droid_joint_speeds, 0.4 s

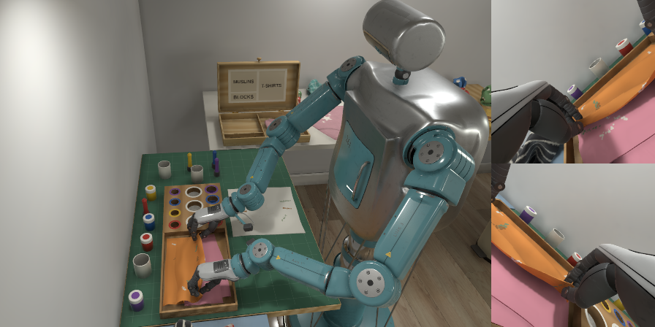R joints 51 7 -80 66 -15 -58 87, 592 -12 808, 38 -1 -93, 93 0 38, 0, tips 15 37 123, 21 52 125, 5 51 125. L joints 42 33 -66 83 -12 -46 78, 592 189 809, 38 0 -93, -93 0 -38, 0, tips 15 -41 122, 21 -55 125, 4 -55 124. Torso joints 345. Base. Camera 598 814 1696, -15 -80 -59, -99 15 4

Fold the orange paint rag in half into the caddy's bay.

[0.12, 0.00, 0.09, 0.03, 0.34, -0.03, -0.27, 1.00, 0.000, 0.000, 0.000, 0.000, 0.000, 0.000, 0.000, 0.000, 0.000, 0.20, 0.02, -0.04, 0.03, 0.45, -0.11, -0.28, 1.00, 0.000, 0.000, 0.000, 0.000, 0.000, 0.000, 0.000, 0.000, 0.000, 0.000, 0.000, 0.000, 0.000]
